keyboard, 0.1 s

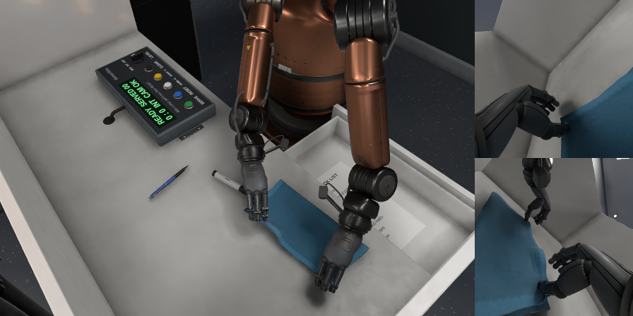R 16 768 474, 3 91 -42, 5 -43 -90, 35, tips 13 16 104, 18 63 106, 3 64 105, -11 64 102. L 141 770 318, -17 95 -26, 48 31 82, 33, tips 12 -16 105, 17 -62 105, 3 -62 105, -11 -62 102. Camera 1542, -4 77 64, 100 5 0

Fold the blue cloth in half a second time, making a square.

R> a4 r2 s2 k2 L> a2 r1 s2 x1
